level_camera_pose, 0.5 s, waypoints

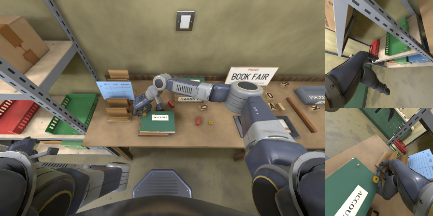R -107 574 348, 0 100 -1, -99 0 -16, 2, tips 11 33 108, 24 55 109, 7 44 70, -9 39 63, -22 40 57. L -542 543 123, -34 94 -7, 51 13 -85, 96, tips 15 12 123, 21 -106 124, 4 -106 125, -13 -107 122, -28 -104 102. Base. Head 0 56. Camera 628, 0 83 56, 100 0 0
R473643337500600499401500484002t500500500i500500500m500500500r500500500l500500500 L364636281466594493551513415096t500500500i500500500m500500500r500500500l500500500 B500500500 E500500

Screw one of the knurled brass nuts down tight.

R473644336500600499401500484002t508496499i494502500
